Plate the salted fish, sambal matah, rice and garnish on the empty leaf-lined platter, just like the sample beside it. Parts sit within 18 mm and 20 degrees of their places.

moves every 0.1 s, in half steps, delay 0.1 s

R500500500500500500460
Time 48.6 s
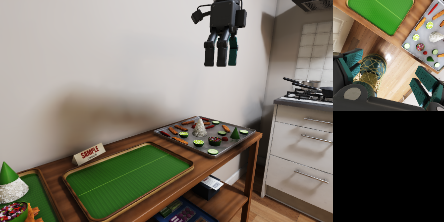C515 R540503381500600499550500587112e655439419

R492502504500502500460
R482504509502506501460
R463510521499512504460
R439516534495516509477e470514508
R420522548488518515500e464528519
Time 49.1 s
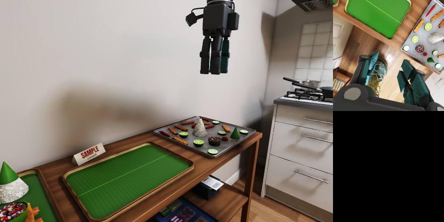C515 R535505384498600499555502583049e653439418

R411528556485520520500e465536528
R406528556481520523500e469542534
R407524554478520526500e473548535
R415522549478520526500e481550536
R431518541476520526500
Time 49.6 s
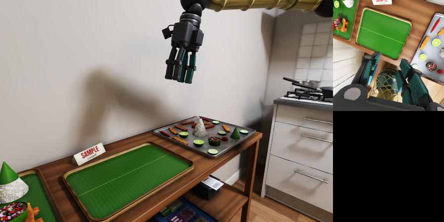C515 R511512399479596485567526570048e643449425

R448512528479516524500
R466508518483512519500
R482502509489506513500
hold
R498498499499502504500
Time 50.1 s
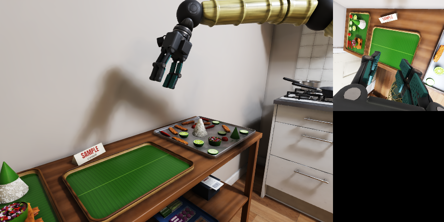C515 R501515405462589474568546557048e642458432

hold
R501500498500500500500
R503500510503500497500
R509500524505500491500
R516498552508500488500e496500499
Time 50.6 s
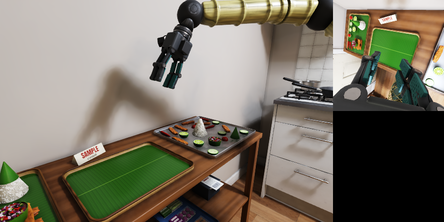C515 R501515407463589475569545557048e643458432

R524498583512500485500e499504502
R531500606513500481500e499502502
R533500617514500479500e494500500
R534500620514502477500e490502499
R536502621516502478500e484502497
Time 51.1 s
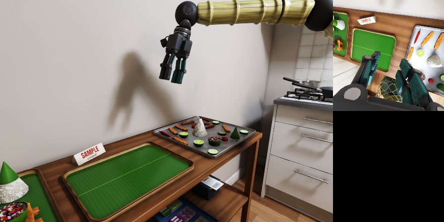C515 R509515432477596484575528560048e643458433

R536512623516500478500e482504498
R534522620515500480500e476510502
R531544612515502482500e477518507
R528566603512502483500e480526510
R524586584509500486500e484534516
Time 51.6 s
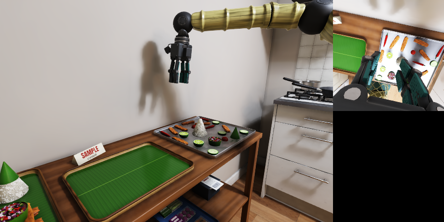C515 R518521463495600496578506562048e638461433

R518604563507500492500e490540522
R511608540e497540522
R507596522e497536520
R501570509e497526514
R499546502e497514508
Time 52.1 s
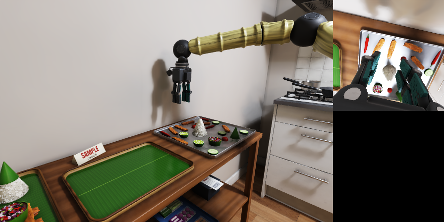C515 R522547476500600499579500562048e636471439

R501524498e501508504
R501508498
hold
hold
hold
hold
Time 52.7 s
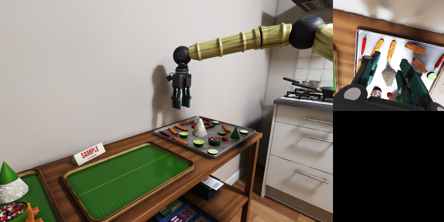C515 R522552476500600500579500562048e635474440

hold
R501498498
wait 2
R500500500500500500489
R500506506
R501516515
R501544515
R501570509
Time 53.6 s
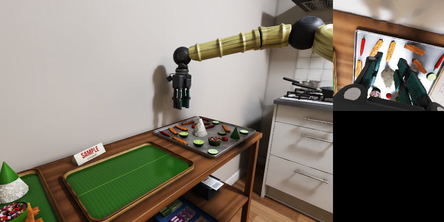C515 R522553478500600500579500562037e635475440

R501578503e493532514
R500572500e495532513
R500562500e494526511
R498552499e493522508
R499542497
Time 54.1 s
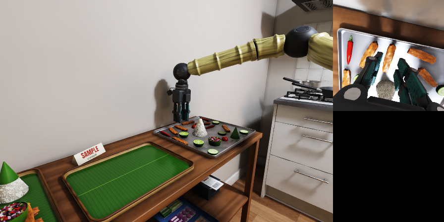C515 R522572479500600500579500562037e633482443

R499534497
R501520498
R501510498
R501504498
hold
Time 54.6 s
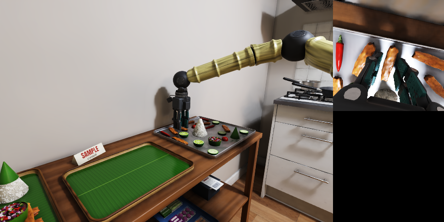C515 R522580479500600500579500562037e632485444

hold
R501498498500500500481
hold
hold
hold
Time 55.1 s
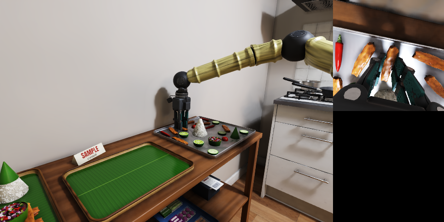C515 R522581479500600500579500562021e632485444

R498496499
R498488499
R499474497
R501458498
R501454498
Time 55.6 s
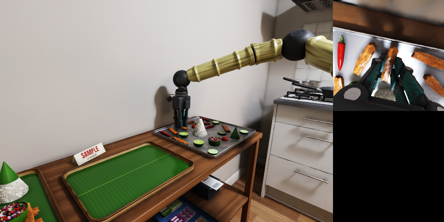C515 R522578479500600500579500562020e632484444

R501464498e505490498
R500480500e504498499
R500492500e502500501
hold
hold
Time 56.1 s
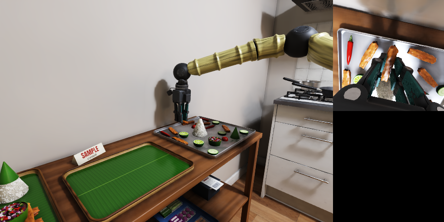C515 R522571479500600500579500562020e633481443

hold
R493490489500490500500
R485480476501476498500
R467476448503458499500
R451480422502442501500e472494488
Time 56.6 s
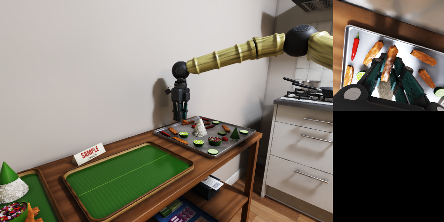C515 R520568476500600500571500571020e632480442

R441486403500432500500e462500487
R434492397500428500500e452500481
R433496394500426500500e446500479
R433496394500426500500e442504478
R433498394500426500500e441506475
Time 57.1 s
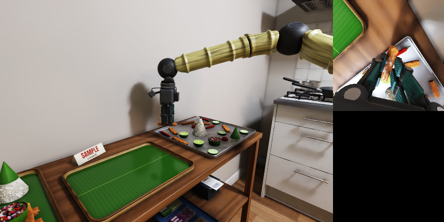C515 R503566450500600501513499599020e621479438

R432504396500428500500e440510473
R434508397498428499500e436514471
R436510399498428499500e437516469
R441518408500436500500e440520471
R449524421500448500500e446522473
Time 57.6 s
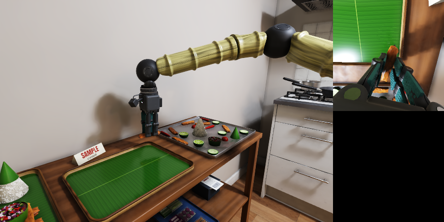C515 R485567422501600500448500586020e604482430

R460534437500466500500e455522478
R470540453499484502500e465520484
R484542473e479520493
R494538492e489518500
R500530500e495514502
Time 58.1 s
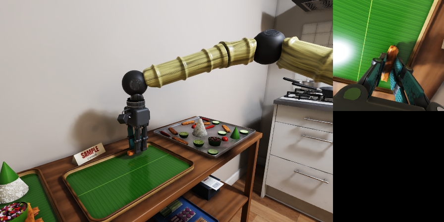C515 R477577410500600500431500573020e593488424

R500518500500500500500e497508501
R501508498
hold
hold
hold
R500502500500500500513
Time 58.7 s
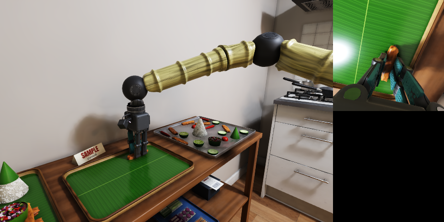C515 R477581410500600500431500573020e592490425

hold
hold
hold
R501490498
R501476498
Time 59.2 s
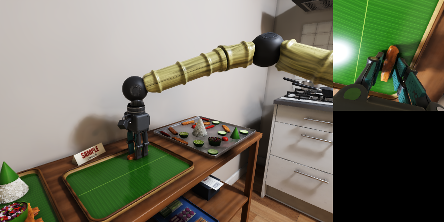C515 R477581410500600500431500573033e592490425

R506454506
R519430519500502500500e530472511
R539424541500504500514
R558434565500508500500
R570452579500512500500e577478540
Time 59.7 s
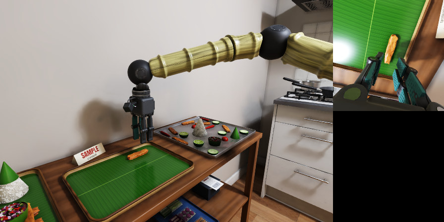C515 R483566416500600500433500574040e599484427

R576466586500516500500e580488543
R577476588500518500500e581492541
R580484587501518498500e580494536
R580488587501518498500e577498533
R579494589498518499500e577504533
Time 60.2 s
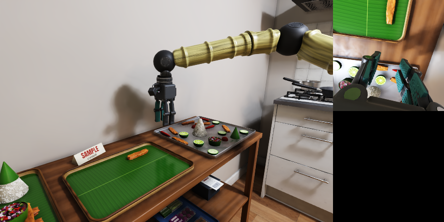C515 R503559439500600501445499583047e620480437

R578494591500518500500e576508531
R579498589501518498500e573510528
R578500586501520498500e570512524
R577502588500520500500e571512522
R579506589500518500500e567516519
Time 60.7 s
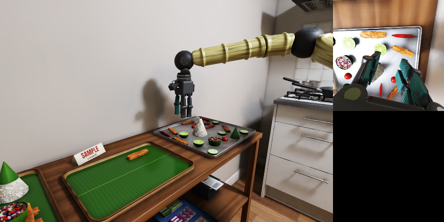C515 R525558463500600500460500592047e641482445

R579506589501518498500e564518518
R578510586501518498500e560520517
R576514586500518500500e559520514
R569522577500518500500e549524513
R556528564503516499500e537524511
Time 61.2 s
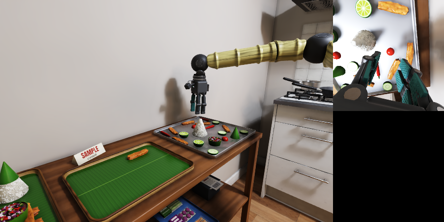C515 R546561487500600499476500597047e659487450

R538528543503512499500
R520526522
R508516507500504500500
R502508501
hold
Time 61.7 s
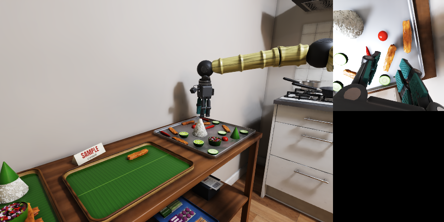C515 R553568496500600500485500599047e665491452

hold
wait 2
R500510500500500500490
R501524504
R499538504
R499544502
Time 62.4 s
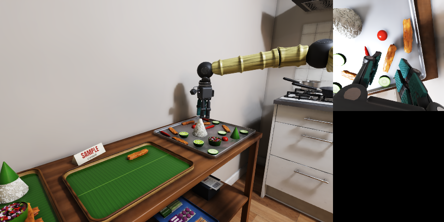C515 R554570496500600500485500599038e664492452

R501540498
R501530498
R501520498
R499512497
R499504497
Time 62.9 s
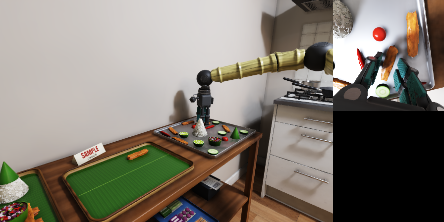C515 R554580496500600500485500599037e663495453

hold
R500498500500500500481
hold
hold
hold
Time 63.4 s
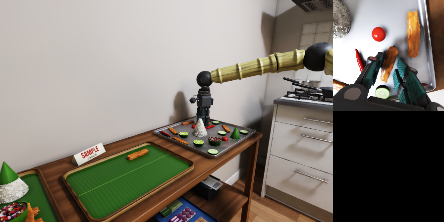C515 R554581496500600500485500599026e663495453

R499496497e504506501
R499490497
R501482498
R501466498
R501454498
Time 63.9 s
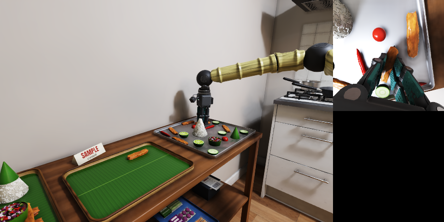C515 R553579496500600500485500599020e663495453

R501458498
R499472497
R499486497
hold
hold
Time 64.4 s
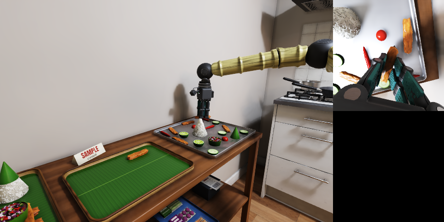C515 R553571496500600500485500599020e664492452

R498484495501498498500
R491466488501496498500e499494497
R473450463502492501500
R455446436500488500500
R439452413500484500500
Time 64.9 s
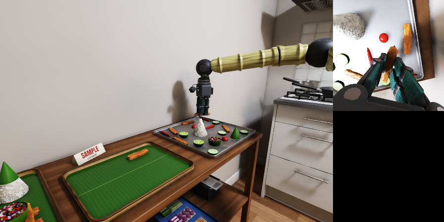C515 R551565493500600500482500598020e663490452

R430464404500482500500e455470484
R426478396500482500500e448478486
R425486398500482500500e442480484
R425492398500480500500e439480481
R425492398500480500500e438480478
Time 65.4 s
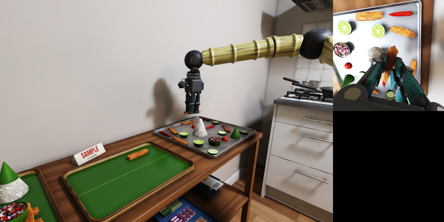C515 R533557468500600501466500594020e650482447

R426494396500482500500e432482476
R426498396498482499500e428486475
R427504398498480499500e427490472
R425506400499480502500e426490470
R425510398499482502500e425494467
